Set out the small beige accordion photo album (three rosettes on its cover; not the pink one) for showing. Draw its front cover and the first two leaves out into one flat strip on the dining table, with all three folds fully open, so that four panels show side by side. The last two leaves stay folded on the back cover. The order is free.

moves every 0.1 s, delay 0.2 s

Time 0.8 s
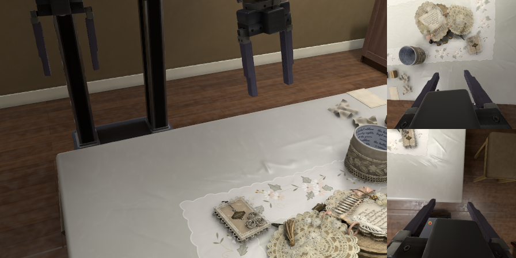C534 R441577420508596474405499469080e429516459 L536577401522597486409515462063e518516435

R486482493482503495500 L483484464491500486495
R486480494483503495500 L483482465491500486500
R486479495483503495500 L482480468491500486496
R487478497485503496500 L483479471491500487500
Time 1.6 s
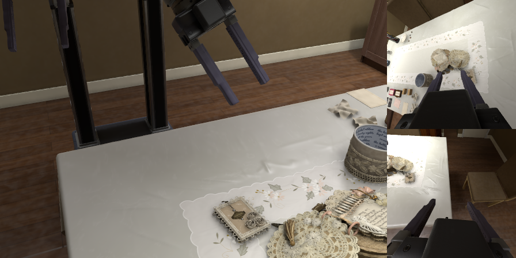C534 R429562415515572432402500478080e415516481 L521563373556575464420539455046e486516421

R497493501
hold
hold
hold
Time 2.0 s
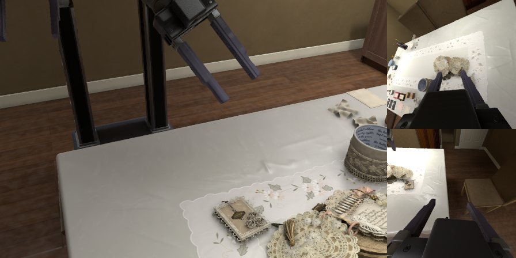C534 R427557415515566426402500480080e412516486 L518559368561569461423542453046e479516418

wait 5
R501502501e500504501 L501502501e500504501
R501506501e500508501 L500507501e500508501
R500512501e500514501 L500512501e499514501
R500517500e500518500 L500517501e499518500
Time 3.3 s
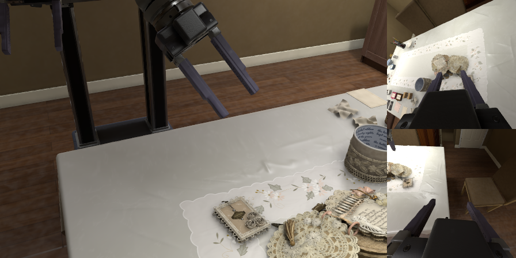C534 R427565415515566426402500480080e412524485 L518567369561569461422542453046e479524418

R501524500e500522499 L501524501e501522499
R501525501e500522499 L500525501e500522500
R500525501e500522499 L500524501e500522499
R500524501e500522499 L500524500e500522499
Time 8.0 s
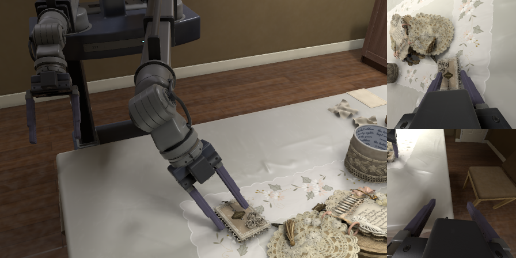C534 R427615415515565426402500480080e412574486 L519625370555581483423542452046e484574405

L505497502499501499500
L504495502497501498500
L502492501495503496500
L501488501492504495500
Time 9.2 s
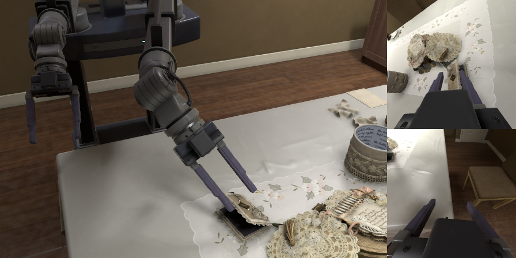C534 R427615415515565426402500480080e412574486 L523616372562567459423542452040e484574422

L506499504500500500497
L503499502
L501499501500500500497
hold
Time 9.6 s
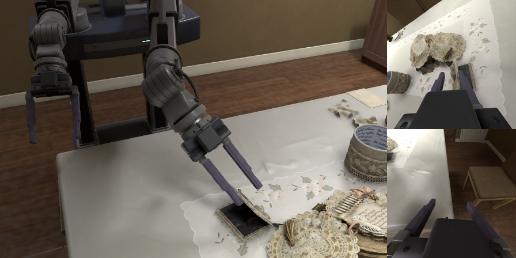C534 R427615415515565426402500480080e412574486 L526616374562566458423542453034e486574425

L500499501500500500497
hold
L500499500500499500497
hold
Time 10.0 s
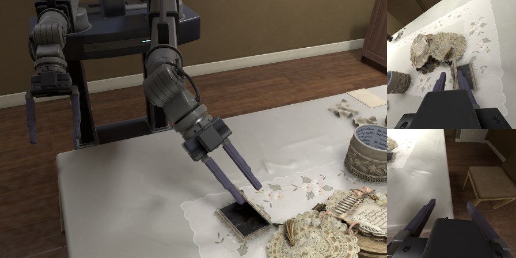C534 R427615415515565426402500480080e412574486 L527616374562566458423542453028e486574425

L500498500500500500497
L500498501
L500499501500500500497
hold
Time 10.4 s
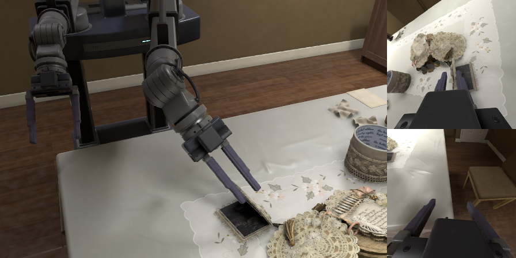C534 R427615415515565426402500480080e412574486 L527616374562566459423543452022e486574425

L500499500500500500497
hold
L500499501499500500497
hold
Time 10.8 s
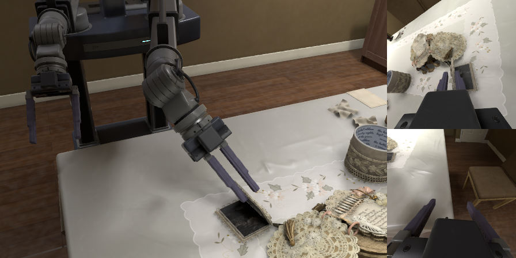C534 R427615415515565426402500480080e412574486 L527616374562566459423543452016e486574425

L500499501500500500497
L500499500
L500499500500500500497
hold
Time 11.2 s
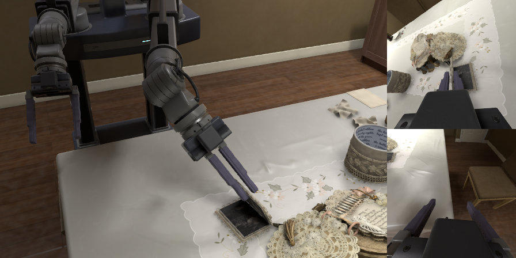C534 R427615415515565426402500480080e412574486 L527616374562566459423542452010e486574425

L500499501500500500497
hold
hold
hold
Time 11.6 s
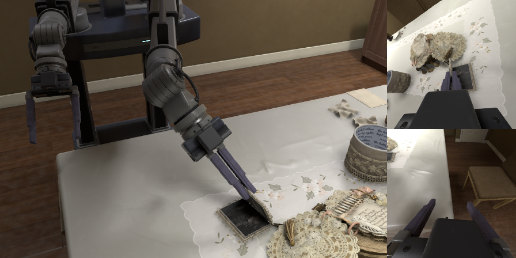C534 R427615415515565426402500480080e412574486 L527616374562566459423542452003e486574425

hold
L498494498503500494507
L495489497506500489500
L493486496508500487500
L497486498508500488500
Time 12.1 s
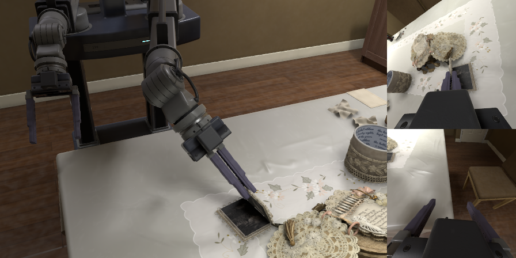C534 R427615415515565426402500480080e412574486 L527616374563566459423543452003e485574424

L502487501507500489500
L509488506505499491500
L517491512503499494500
L524495517501499497500
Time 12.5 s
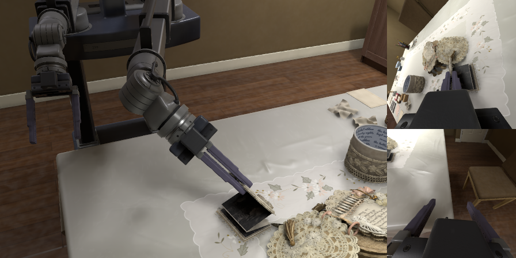C534 R427615415515565426402500480080e412574486 L525610372575557466434563459004e478574419

L529499520500499500500
L530503520498499503500
L529507520496498506500
L526509519494499509500
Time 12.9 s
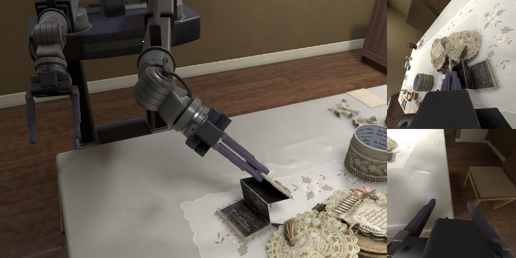C534 R427615415515565426402500480080e412574486 L534608379578554469438567460004e484574423

L522511516493499511500
L517511513492499512500
L513511509492500512500
L511509508492500512531
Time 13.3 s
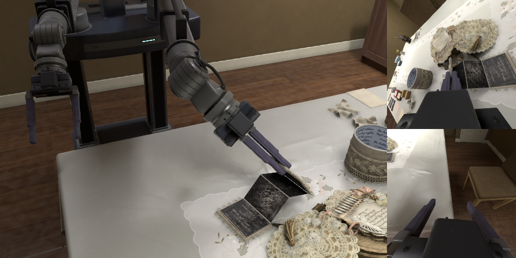C534 R427615415515565426402500480080e412574486 L545611386573559467432558455004e497574433

L506505505495500508500
L502501502
hold
L500499500500500500500
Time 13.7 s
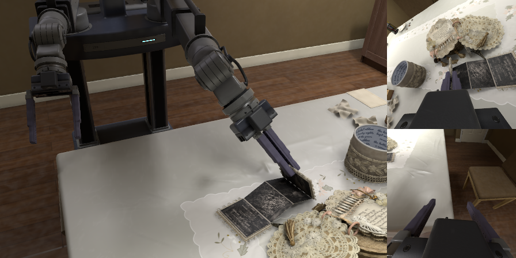C534 R427615415515565426402500480080e412574486 L550616390562567460424540449008e506574440

hold
L501499501499500500500
L503498505494501504500
L505498510489502508500
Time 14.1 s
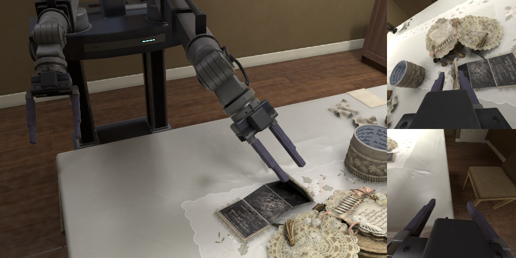C534 R427615415515565426402500480080e412574486 L550616390562567459424539449035e506574440

L505500515487502512500
L505501516487501514500
L505502516488500516500
L506503515490500516500
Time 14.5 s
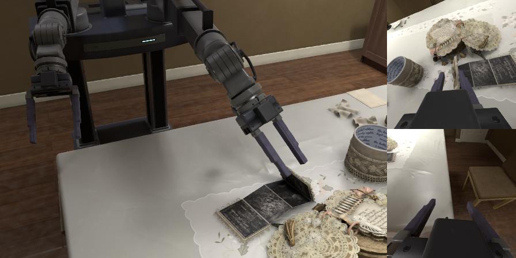C534 R427615415515565426402500480080e412574486 L552616393554568449419524446035e512574449

L507503513491500516500
L508502511492500517500
L510504509495501517500
L510507508499502516500
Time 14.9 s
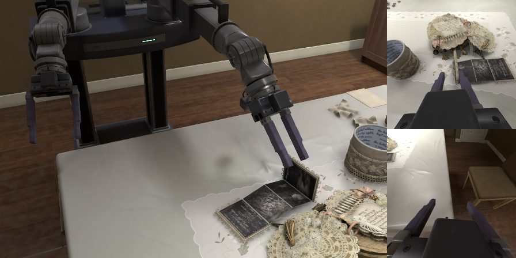C534 R427615415515565426402500480080e412574486 L554618399538570439417496444035e522574461

L510509507503502512500
L508510507506502507500
L506511507507502505500
L504510507507502505500
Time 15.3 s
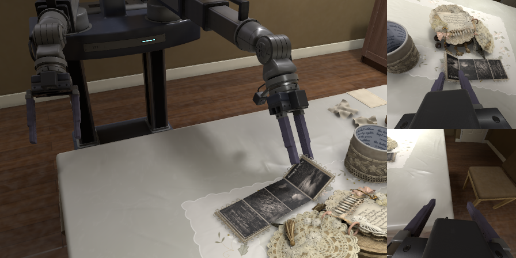C534 R427615415515565426402500480080e412574486 L559621403521574436419476446035e535574465

L502507508505502504500
L500504508503501502500
L499501506
hold
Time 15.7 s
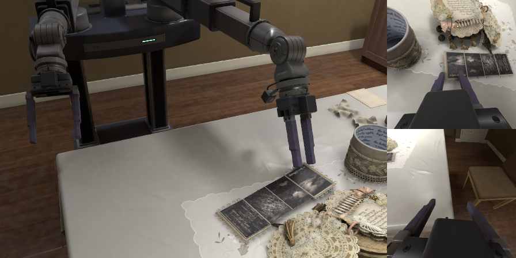C534 R427615415515565426402500480080e412574486 L561625406513581443419475446035e541574464

hold
hold
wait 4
L492494507497499496506
L485489514494498492513
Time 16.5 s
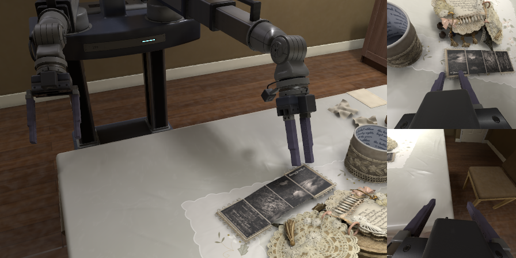C534 R427615415515565426402500480080e412574486 L560625407513582444419476446035e541574465

L482486515494498490500
L484486512494498490515
L483486510494498490500
L482485511494498490515
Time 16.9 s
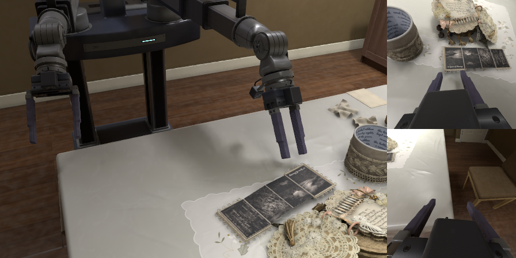C534 R427615415515565426402500480080e412574486 L555622412522577439418480446048e531574472

L476482514494498488500
L472479516494498486516
L473481514496499486500
L480487510499500489500
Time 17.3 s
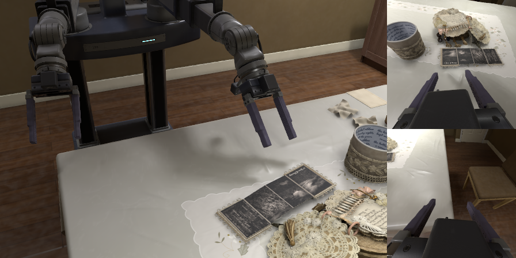C534 R427615415515565426402500480080e412574486 L547616416535567434417489445070e517574481

L489493505500500494500
L496497501500500498500
L500499500
hold
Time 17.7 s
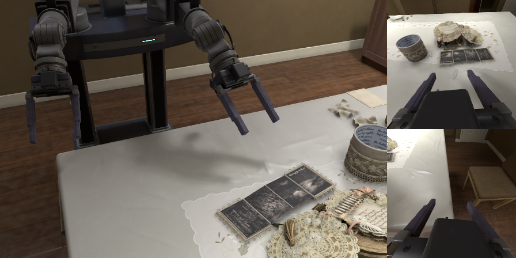C534 R427615415515565426402500480080e412574486 L538610421545558432417500444080e503574488

hold
hold
hold
hold
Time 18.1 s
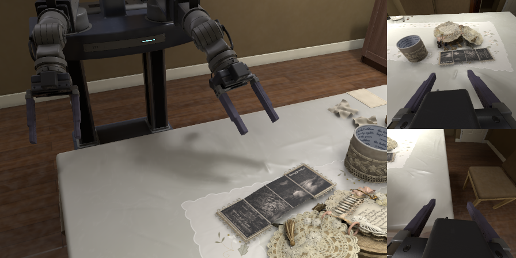C534 R427615415515565426402500480080e412574486 L538610421545558432417500444080e503574488

hold
hold
hold
hold
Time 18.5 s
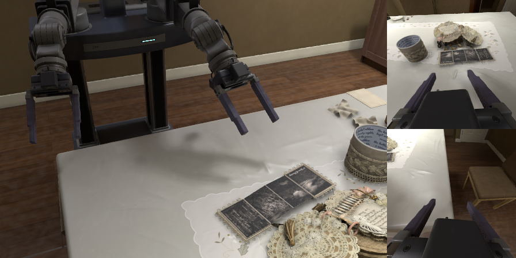C534 R427615415515565426402500480080e412574486 L538610421545558432417500444080e503574488

done
